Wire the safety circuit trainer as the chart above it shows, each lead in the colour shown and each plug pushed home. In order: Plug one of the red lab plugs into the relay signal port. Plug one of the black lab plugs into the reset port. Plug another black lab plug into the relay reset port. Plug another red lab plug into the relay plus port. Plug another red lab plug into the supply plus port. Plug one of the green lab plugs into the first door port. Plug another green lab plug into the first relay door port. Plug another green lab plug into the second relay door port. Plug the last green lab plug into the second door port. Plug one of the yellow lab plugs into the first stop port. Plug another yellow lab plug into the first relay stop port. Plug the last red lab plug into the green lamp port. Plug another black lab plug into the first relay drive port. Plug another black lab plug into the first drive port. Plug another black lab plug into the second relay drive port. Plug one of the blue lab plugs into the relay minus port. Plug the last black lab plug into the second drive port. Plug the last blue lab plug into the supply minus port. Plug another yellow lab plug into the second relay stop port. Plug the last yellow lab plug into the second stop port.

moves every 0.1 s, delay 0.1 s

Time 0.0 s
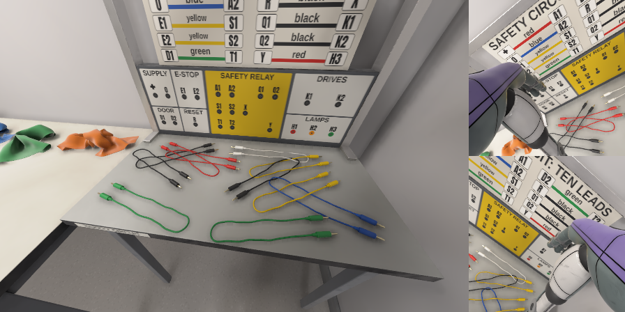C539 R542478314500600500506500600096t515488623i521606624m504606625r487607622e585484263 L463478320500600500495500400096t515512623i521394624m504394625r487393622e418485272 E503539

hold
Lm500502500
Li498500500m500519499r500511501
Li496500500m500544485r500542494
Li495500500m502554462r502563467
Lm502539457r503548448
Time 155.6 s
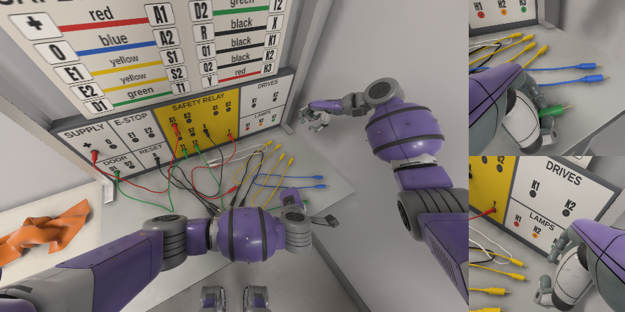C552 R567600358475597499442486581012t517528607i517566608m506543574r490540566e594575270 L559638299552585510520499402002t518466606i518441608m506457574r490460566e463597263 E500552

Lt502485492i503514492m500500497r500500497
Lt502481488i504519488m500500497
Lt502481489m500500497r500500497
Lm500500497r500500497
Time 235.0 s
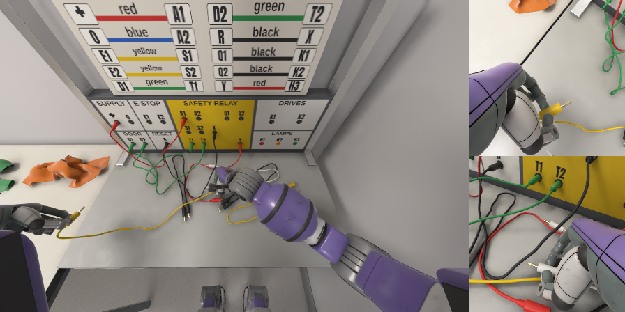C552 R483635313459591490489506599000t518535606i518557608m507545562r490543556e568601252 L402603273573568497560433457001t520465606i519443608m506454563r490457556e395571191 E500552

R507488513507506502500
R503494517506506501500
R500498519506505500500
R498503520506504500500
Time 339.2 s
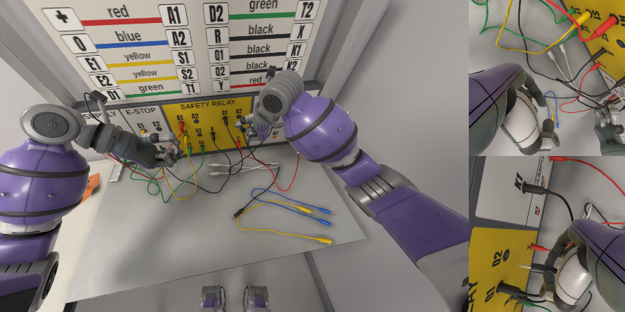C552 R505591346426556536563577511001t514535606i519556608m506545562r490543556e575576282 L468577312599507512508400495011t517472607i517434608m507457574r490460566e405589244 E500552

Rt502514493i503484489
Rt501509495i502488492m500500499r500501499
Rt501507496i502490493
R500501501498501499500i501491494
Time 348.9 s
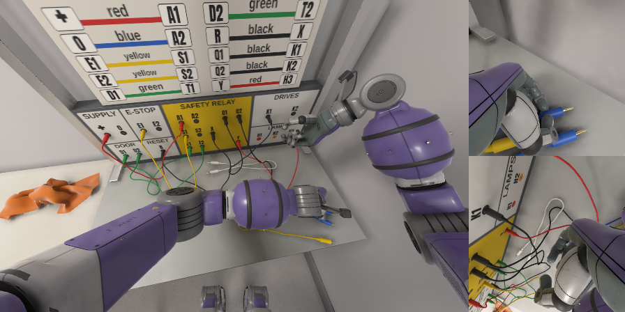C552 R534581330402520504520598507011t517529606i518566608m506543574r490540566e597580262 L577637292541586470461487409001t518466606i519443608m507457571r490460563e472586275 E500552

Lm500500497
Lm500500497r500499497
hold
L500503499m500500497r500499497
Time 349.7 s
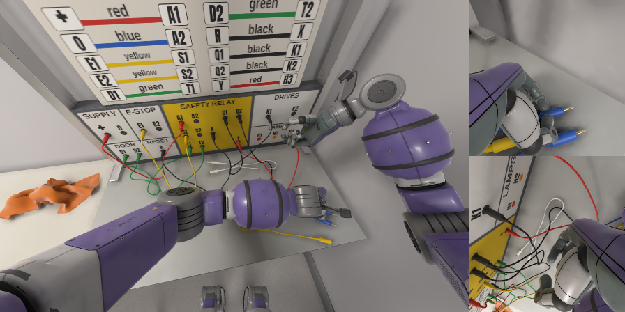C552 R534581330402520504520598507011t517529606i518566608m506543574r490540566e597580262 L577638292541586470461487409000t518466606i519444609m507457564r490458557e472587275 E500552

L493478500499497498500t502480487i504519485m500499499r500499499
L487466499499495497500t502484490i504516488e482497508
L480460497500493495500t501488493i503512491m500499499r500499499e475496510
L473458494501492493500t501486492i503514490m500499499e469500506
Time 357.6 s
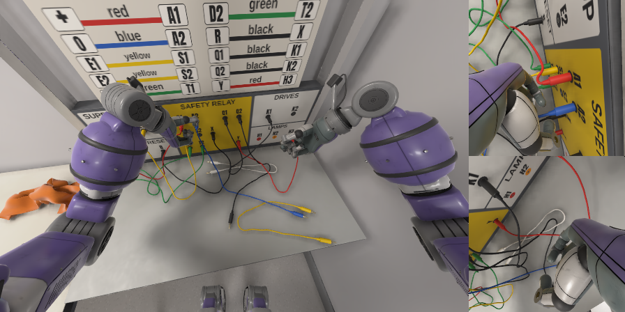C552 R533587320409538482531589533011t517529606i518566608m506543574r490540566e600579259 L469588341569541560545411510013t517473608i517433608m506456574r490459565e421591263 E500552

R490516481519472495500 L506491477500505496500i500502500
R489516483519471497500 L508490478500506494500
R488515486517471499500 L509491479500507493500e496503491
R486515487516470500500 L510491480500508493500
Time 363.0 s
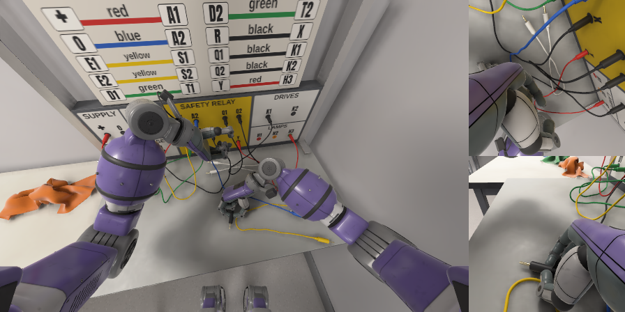C552 R498638287491585448401500517000t518535606i519556608m507543567r490540559e577595257 L500582323595515528515401502012t518472607i517434608m506457574r490459566e433597259 E500552

hold
hold
R501499500m500501498r500501499
R504491501
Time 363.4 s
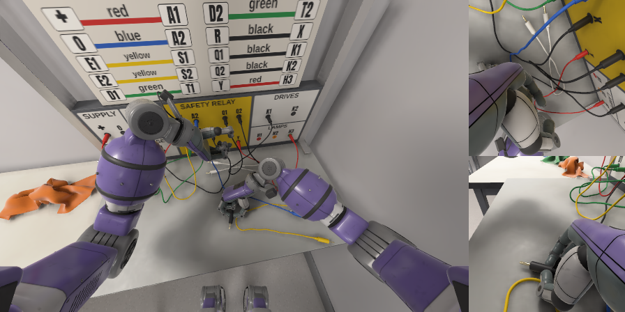C552 R498638287491585448401500517000t518535606i519556608m507544564r490542557e577595257 L500582323595515528515401502012t518472607i517434608m506457574r490459566e433597259 E500552

R507480502500502499500t502519489i504482488r500501499
R512469502499507498500t501515492i503485491m500501498r500501499 L500500500
R516463502497512496500t501510495i502489494r500501499
R519464501495518494500t501511494m500501499
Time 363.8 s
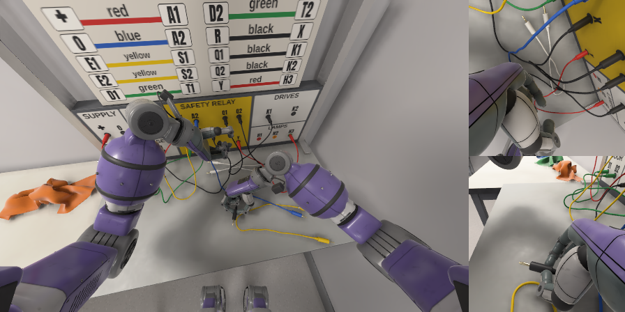C552 R503626288489585448404504527001t518535606i519556608m507545562r490543556e584592257 L500582323595515528515401502012t518472607i517434608m506457574r490459566e433597259 E500552

R520468501494523493500t501513493i503487492
R521472502492527493500t501515492i503485491m500500501
R521476503491528494500t502517490i504483489
R521480507492528495500t502519488i504482487
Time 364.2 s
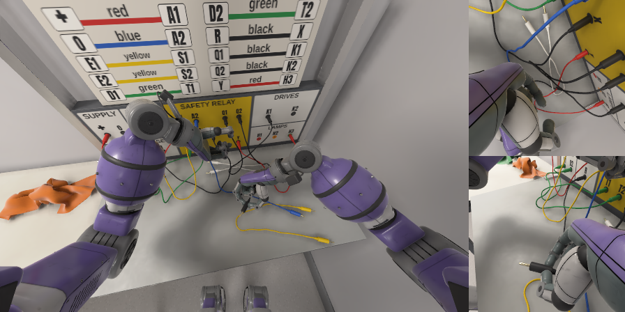C552 R511613289477581446422517560001t518535606i519556608m507545562r490543555e595588252 L500582323595515528515401502012t518472607i517434608m506457574r490459566e433597259 E500552

R521482510492528495500t503521487i505480486
R522484514492528496500
R523487517492528496500
R523490521493528497500
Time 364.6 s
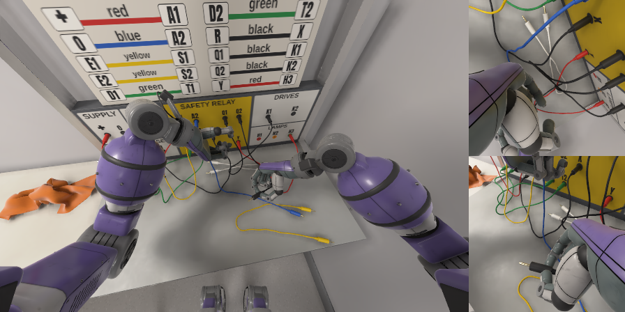C552 R520606295460577450454530584001t518535607i518556608m507545562r490543555e602583247 L500582323595515528515401502012t518472607i517434608m506457574r490459566e433597259 E500552

R523491524493528497500t502519488i504482487
R523493526493528497500t502518489i504482488e503497499
R523494527493527497500t501515491i503485490
R523495527493527498500t502517490i504483489
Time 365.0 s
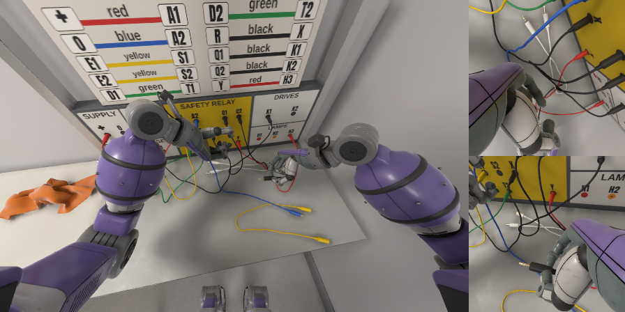C552 R530602306444574463493540591001t518535607i519556609m507545562r490543555e604581246 L500583323595515528515401502012t518472607i517434608m506457574r490459566e433597259 E500552

R523494527493527498500t502519488i504482487
R522494526492527499500t502521487i504480486
R522494525492528500500t502519488i504482487
R522494524492528501500t503521487i505480486
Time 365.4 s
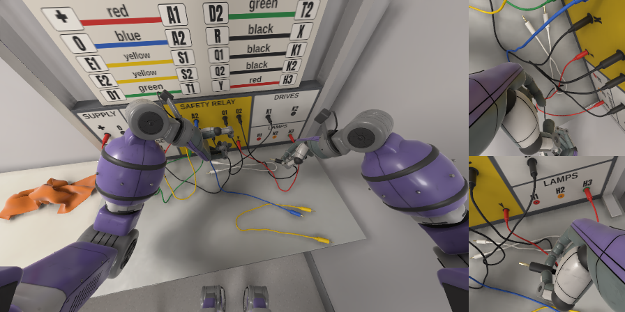C552 R539600318433571480529551581001t518535607i519556609m507545562r490543555e604580249 L500583323595515528515401502012t518472607i517434608m506457574r490459566e433597259 E500552

R521492523491528502500
R520492521491528503500i505480485
R521492520492528504500
R521492520492528505500
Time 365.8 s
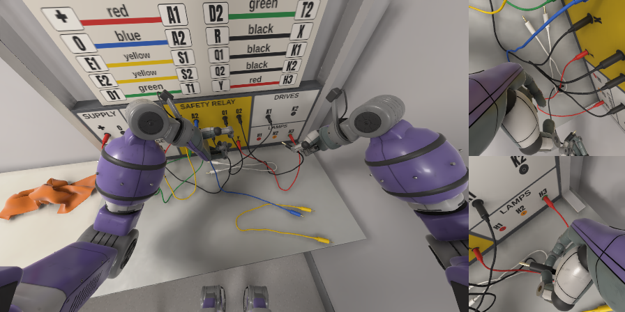C552 R547597327426567498553561559001t518535607i518556609m507545562r490543555e603580252 L500583323595515528515401502012t518472607i517434608m506457574r490459566e433597259 E500552

R519491520493528506500
R518492521494528507500
R517492525494527508500
R513497532495524507500
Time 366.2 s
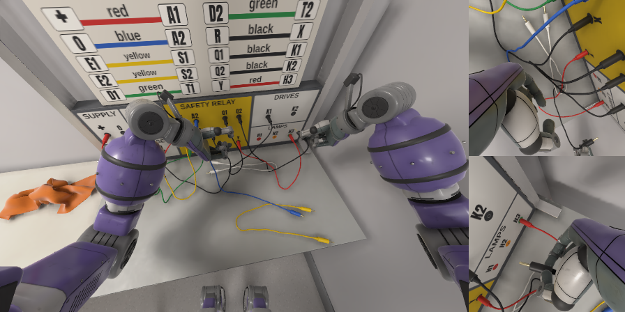C552 R556592339424559526565573523001t518535607i518556609m507545562r490543555e599580258 L500582323595515528515401502012t518472607i517434608m506457574r490459566e433597259 E500552

R507503537497518505500
R500507534
R496509527501501500500
R496506515
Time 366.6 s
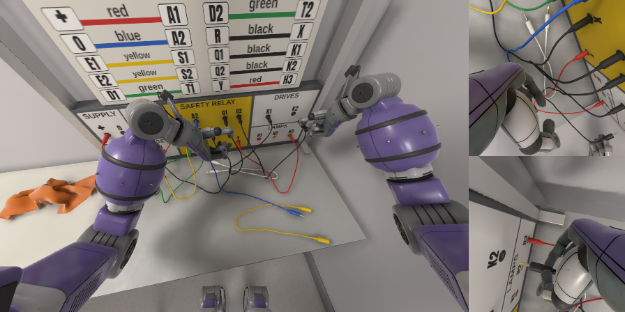C552 R557594354426557536564576511001t518535607i518556609m507545562r490543555e592579267 L500583323595515528515401502012t518472607i517434608m506457574r490459566e433597259 E500552

R498503505
Rt502519488i504481486
Rt501515492i503485490m500500499
Rt501510494i502489493
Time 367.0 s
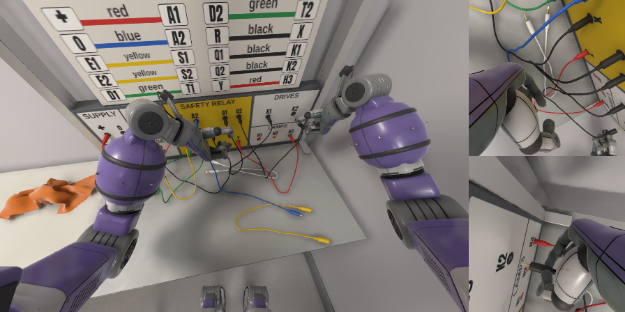C552 R557595355426557536564576511001t518535607i519556609m507545562r490543555e592579268 L500582323595515528515401502012t518472607i517434608m506457574r490459566e433597259 E500552

R500499502t501510495
R500499503499500500500
R500500504m500500501
R500501504499500500500
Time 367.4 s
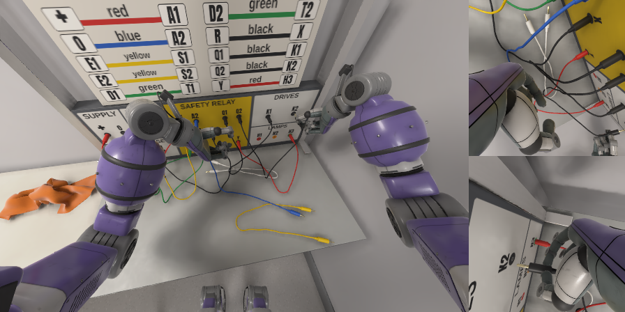C552 R557595356426557536564576511001t517534607i522556608m507545562r490543555e591579269 L500583323595515528515401502012t518472607i517434608m506457574r490459566e433597259 E500552

R500500504
R500499504499500499500
R499500504
R499500504
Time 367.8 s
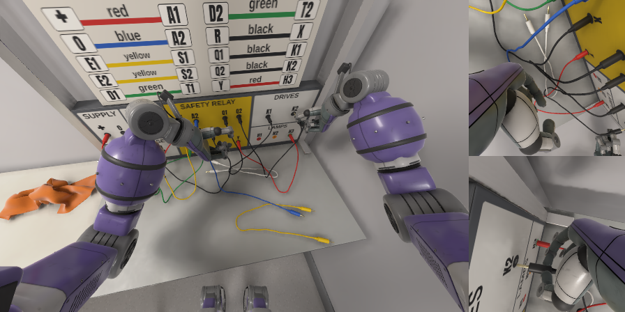C552 R557595358426558535564576510002t517534607i522556608m507545562r490543555e590578270 L500583323595515528515401502012t518472607i517434608m506457574r490459566e433597259 E500552

R500500504
R500500504
R499500504
R499499504t503512493
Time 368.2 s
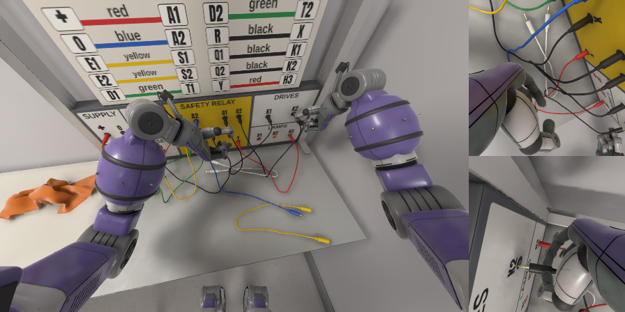C552 R556595359426558535565576510001t516534607i522556608m507545562r490543555e589577272 L500582323595515528515401502012t518472607i517434608m506457574r490459566e433597259 E500552

R500500500t504515491i500486491
Rt505516491i500485490
hold
Ri502486491
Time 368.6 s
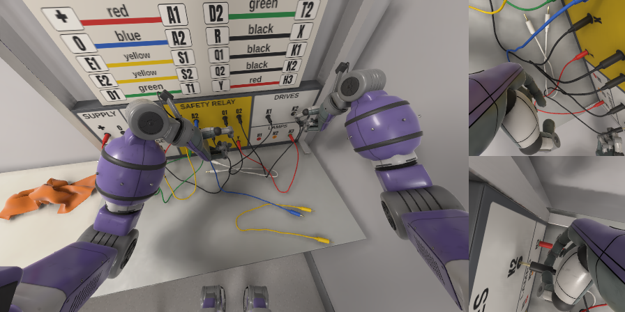C552 R556595359426558535565576510001t517534606i519556608m507545562r490543555e589578272 L500582323595515528515401502012t518472607i517434608m506457574r490459566e433597259 E500552

hold
hold
Rt503514492i502487492
Rt504515492i503486492
R500499499t504518490i503484490
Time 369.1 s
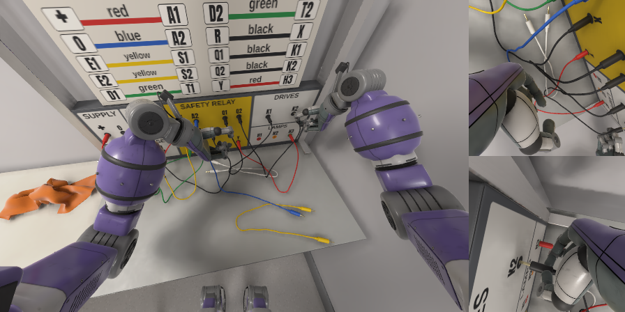C552 R556595359426558535565576510001t518535606i519556608m507545562r490543555e589578272 L500583323595515528515401502012t518472607i517434608m506457574r490459566e433597259 E500552

R500499496
R500501496t502513493i502488493m500500499r499501499
R499504498t502510495i502490494
R498504501
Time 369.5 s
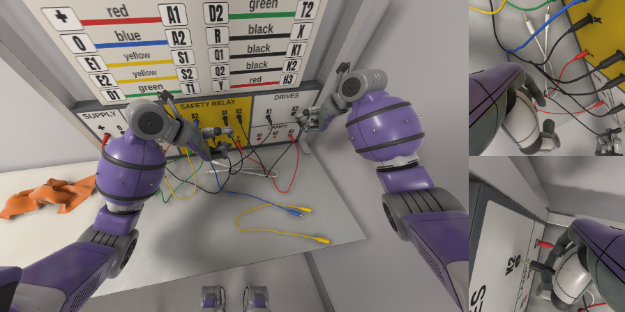C552 R556595358427558535565576510001t519534607i521556609m507545562r490544555e590578271 L500583323595515528515401502012t518472607i517434608m506457574r490459566e433597259 E500552

R498502503r500499501
R499500504
R500500504
R500499504m500500501
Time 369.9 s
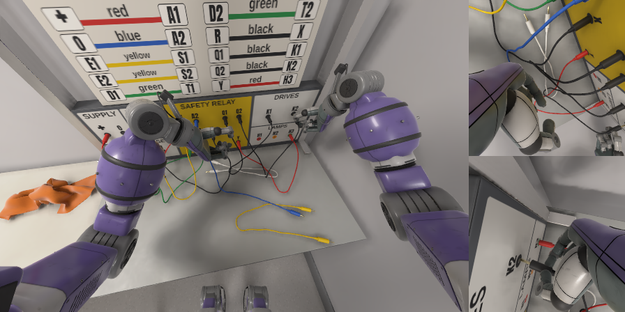C552 R556596359426558535565576510001t519534607i518556609m507545562r489543555e589578271 L500583323595515528515401502012t518472607i517434608m506457574r490459566e433597259 E500552

R499499505t502513493i503488492
R500500501t502515492i503486491
Rt503516491i504485490
hold
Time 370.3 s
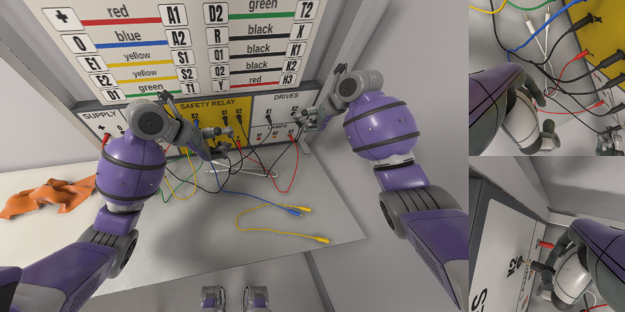C552 R556596359427558535565576510001t519535606i519556608m507545562r489543556e589578272 L500582323595515528515401502012t518472607i517434608m506457574r490459566e433597259 E500552

R499500501
hold
R499500501
Rt502517490i504484489
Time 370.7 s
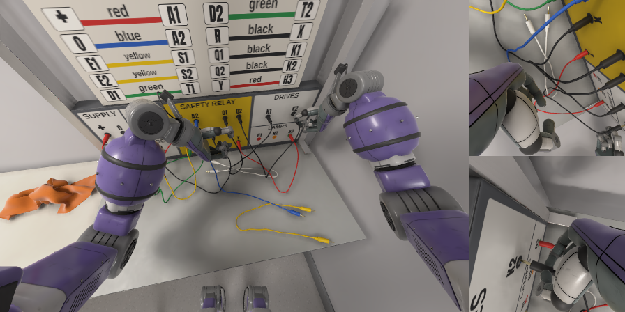C552 R556596359427558535565576510001t519535606i518556608m507545562r489543556e589578272 L500582323595515528515401502012t518472607i517434608m506457574r490459566e433597259 E500552

R499499499t502520488i504482487
R500499497t503521487i505480486
R500499496t502518489i504483488
R499498498t502514492i503486491m500500499r500501499
R499497500t501510495i502490494
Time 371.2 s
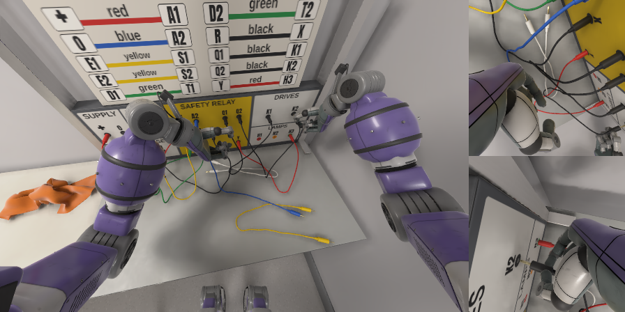C552 R556596358427558535565576510001t519535606i519556609m507545562r489543556e589578271 L500583323595515528515401502012t518472607i517434608m506457574r490459566e433597259 E500552

R499498503
R499500504
R499500504m500500501r500499501
R499500504
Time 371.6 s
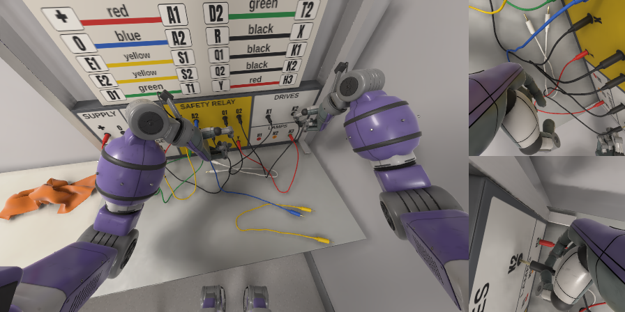C552 R555595359427558535565576510001t519535606i518556609m507545562r489544555e589578272 L500583323595515528515401502012t518472607i517434608m506457574r490459566e433597259 E500552

R499500504
R499500503
Rt501511494i502488492
Rt502514493i503486491
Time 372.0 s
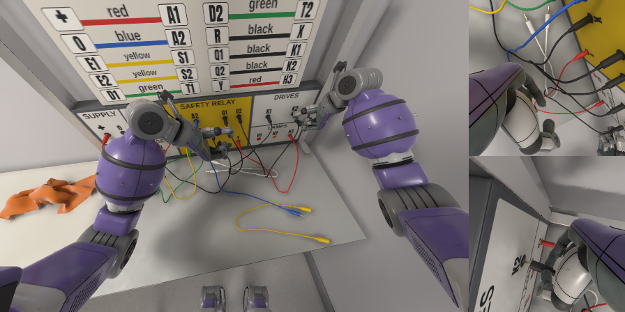C552 R555595360427558535565576510001t518535606i518556609m507545562r489543556e588577273 L500582323595515528515401502012t518472607i517434608m506457574r490459566e433597259 E500552

Rt501515492i502484489
Rt501518490i501481486
Rt503519489i504480485
Rt503517490i504482487
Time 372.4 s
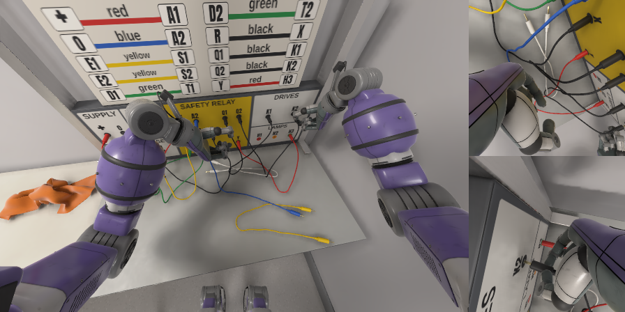C552 R555595361427558535565576510001t518535606i519556609m507545562r489543556e588577273 L500582323595515528515401502012t518472607i517434608m506457574r490459566e433597259 E500552

Rt503519489i504480486
R501500501t503515492i504484489
R503500502t502512494i503486491
R502499504t502513493i503485490
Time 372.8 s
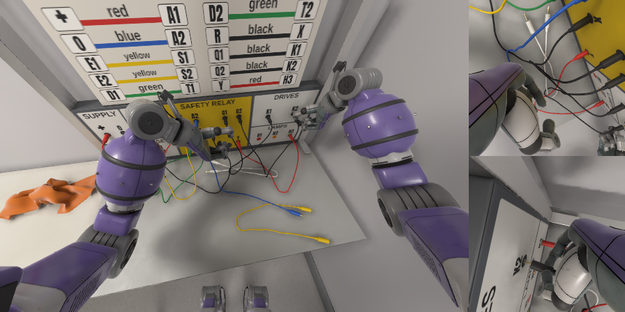C552 R555595361426558535564576510001t518535606i518556609m507545562r489543556e588577273 L500583323595515528515401502012t518472607i517434608m506457574r490459566e433597259 E500552

R500499505t503516492i504484489
R499500507t503517490i504482487
R499500507t504519488i505480485
R499499507t504520488
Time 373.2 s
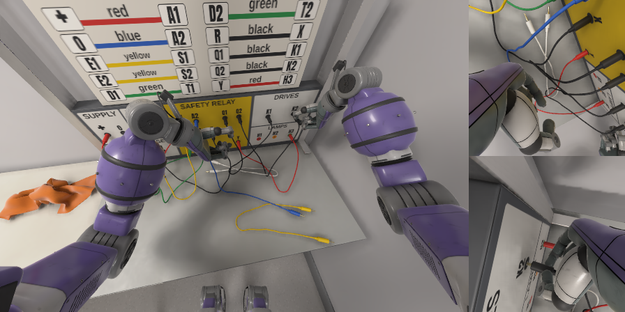C552 R556595362426558535564576510001t517535606i518556609m507545562r489543556e587577275 L500582323595515528515401502012t518472607i517434608m506457574r490459566e433597259 E500552

R499500508
R499500510
R498500510
hold
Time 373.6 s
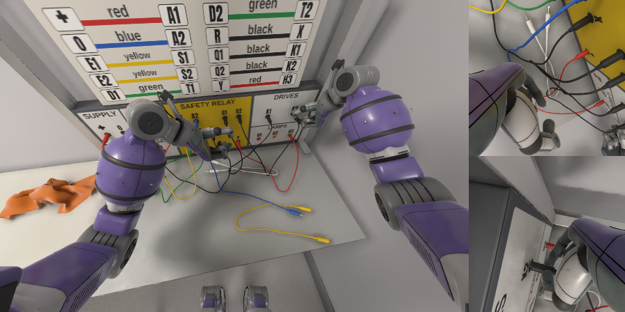C552 R555595364426558535564576510001t516535606i518556609m507545562r489543556e587576276 L500582324595515528515401502012t518472607i517434608m506457574r490459566e433597259 E500552

hold
Rt504520487
hold
Rt503515492i503485490
R499500502t501504498i501495498 L500500501
R500499497t501499500i500501500 L500500499500501500500
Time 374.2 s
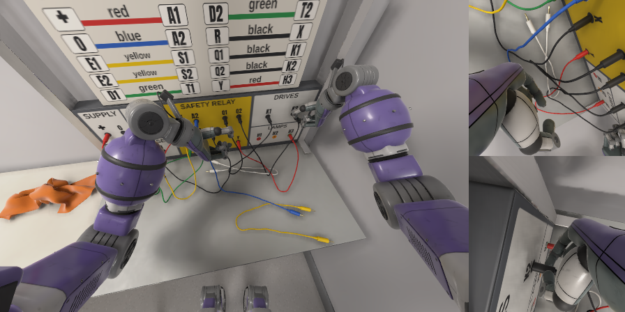C552 R556595364427558535565576510001t516535606i519557609m507545562r489543556e586576276 L500582323595515528515401502012t518472607i517434608m506457574r490459566e433597259 E500552

R502498494500501500500t500498500 L503501495501506503500
R504497490t500498501i500502500 L507503490501511507500
R507495485t500497500i500502499 L510504485502515510500
R509493482t500494500i499508499m500499502r500499502 L513506482503518513500e491486519
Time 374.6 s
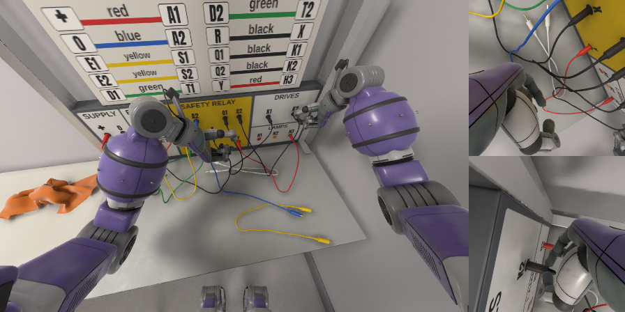C552 R557593360427558536565576509005t516532606i518559609m507545562r489543556e589577272 L503584319596523515524403497012t518472607i517434608m506457574r490459566e432595262 E500552

R506492480499499500500t501495500i499507499m500498506r500499505 L516507480505522515500e482477525
R502490479500498500500t501498500m500498507r500499505 L517509479508525516500e480470529
R495488480500495501500m500499507r500499506 L518511479510526515500e488473526
R489488483500492501500m500500505r501499505 L518513481512525514500e497477524
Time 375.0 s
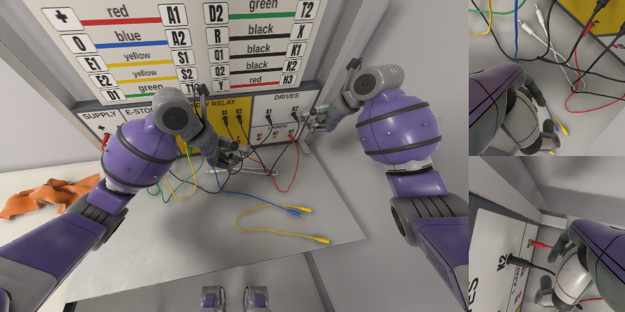C552 R558589351426558534564576511011t517528606i517566608m507543570r489541562e593578267 L510589309588545486540412475012t518472607i517434608m506457574r490459566e426585273 E500552

R483487486500491501500m500501504r501499504e506495500 L519514484514525513500e503481521
R479487487500490501500e509490502 L519515486516524512500e510488516
R476486488500488501500e507488504 L521517487518524510500e513494511
R473487489500488502500i500499500e505488507 L521518489519524508500
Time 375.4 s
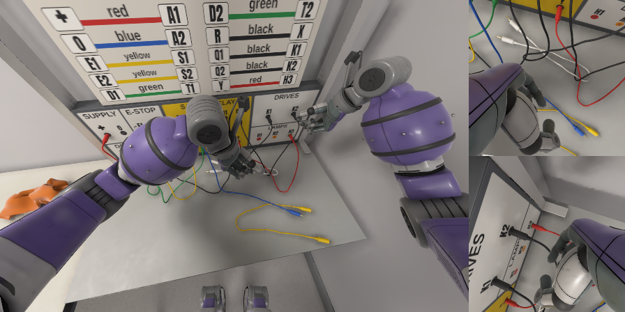C552 R549584345421557522561577521012t517528606i517566608m507544574r490540566e596575268 L518596302570565470540429441012t518472607i517434608m506457574r490459566e429579281 E500552

R470486490500487502500e500491509 L522520490520524506500
R468488490500487503500e497491511 L521521492520523504500
R466488490499487504500e496491512 L522523492521523502500
R466490489498488504500e493493513 L523524493522523501500e507510494
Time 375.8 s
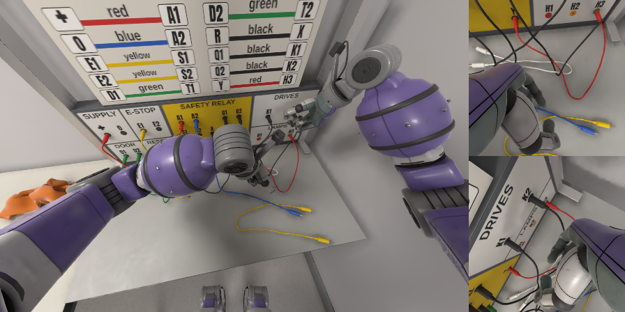C552 R535578340416554507553579531011t517528606i517565608m507544574r490540566e596571273 L526606298553579469518454413012t518472607i517434608m506457574r490459566e433579282 E500552

R465491488496488504500e492492514 L524526493522522499500e505512491
R464493486495488505500e490494513 L525528493521522496500e501510491
R462496484493489507500e485501511 L526531492520522494500
R462499481491491509500e483506509 L525533492518521493500
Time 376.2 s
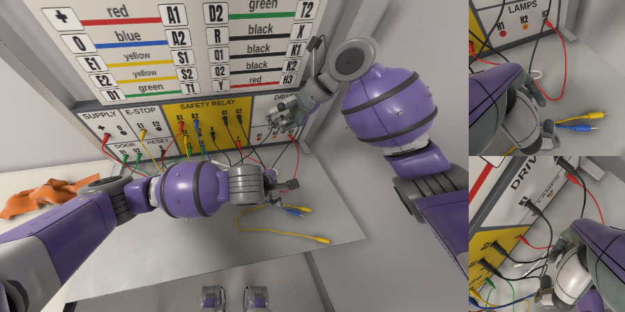C552 R519575333413547489541585533011t517528606i517565608m507544574r490540566e591569278 L537618295547585478485484403012t518472607i517434608m506457574r490459566e435584279 E500552

R465501481490493509500e490503506 L523530491514517493500
R472503483491494508500e494501504 L518524492509512494500
R486501491495497504500 L509512496504506497500
L502504499
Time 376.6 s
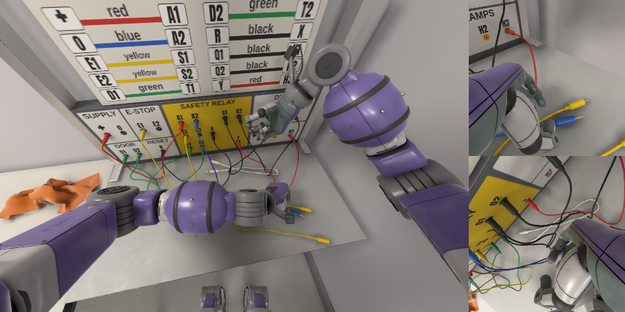C552 R508575326410536476530592526011t517528606i517565608m507544574r490540566e587570280 L545628292549585482465500406012t518472607i517434608m506457574r490459566e436587275 E500552

hold
hold
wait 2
L501500501
hold
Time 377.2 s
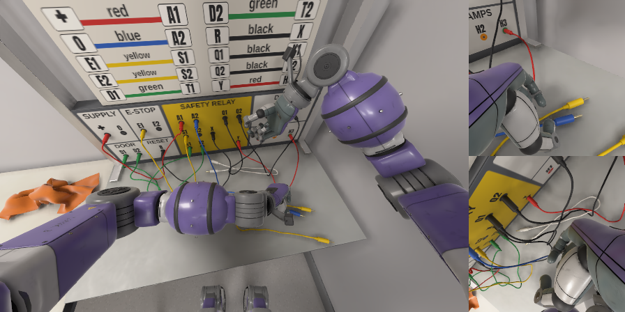C552 R508575326410536476530592526011t517528606i517565608m507544574r490540566e587570280 L545628292549585481465500406012t518472607i517434608m506457574r490459566e436587275 E500552

hold
L501501500
L506505498501502501500t500500499
L511510497501503502500t500495498i501505498m500500499r500500499
L513515496501502502500t500498500i500502500m500499500r500501500
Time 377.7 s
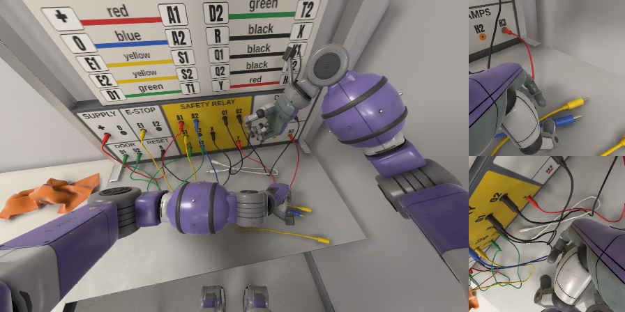C552 R508575326410536476530592526011t517528606i517565608m507544574r490540566e587570280 L546630292548586481464500407012t518472606i517434607m506457574r490459566e439588275 E500552

L510518496501501502500t500497499i500503499m500500499
L506516497t501492497i502508497m500500497r500500498
L503512499500500500500t500501500i500500501m500500501r500500501
L501508500t500497499i500504499m500500499r500499499
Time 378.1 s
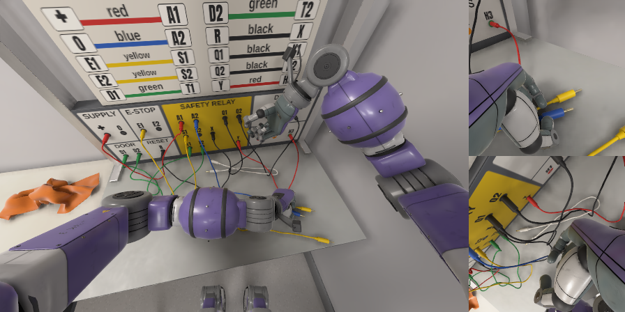C552 R508575326410536476530592526011t517528606i517565608m507544574r490540566e587570280 L550636291546587481462500407004t518467605i518439606m506457573r490460565e443590274 E500552

Lt500503502i499497502m500500502r500500501
Lt500502502i499497502r500500501
Li499496502
hold
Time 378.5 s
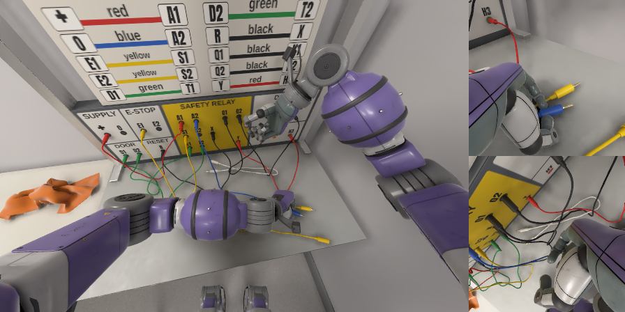C552 R508575326410536476530592526011t517528606i517565608m507544574r490540566e587570280 L550638291546587481462500407006t518468606i518438607m506457574r490460566e443591273 E500552

Lt500497500i500502501
Lt500495500i501504501
Li501505500
Li501506500
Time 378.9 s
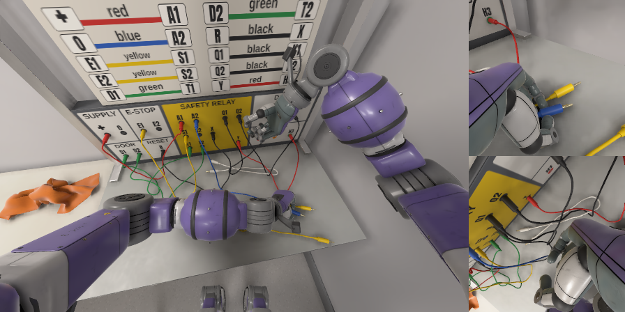C552 R508575326410536476530592526011t517528606i517565608m507544574r490540566e587570280 L550638291546587481462500407002t518465607i518440609m506457574r490460566e443591273 E500552

Lt500497498i501505497m500500499r500500499
Lt501489493i502512492m500500497r500500497
Lt502481488i503519487
Lt503481488m500500497r500500497
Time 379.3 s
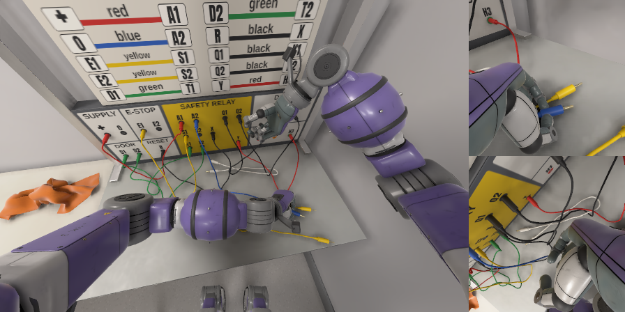C552 R508575326410536476530592525011t517528606i517565608m507544574r490540566e587570280 L550638291546587481462500407000t518464606i519442607m506457572r490460564e443591273 E500552

Lm500500497r500500497
Lt502481488m500500497
Li503519487m500500497r500500497
Lm500500497
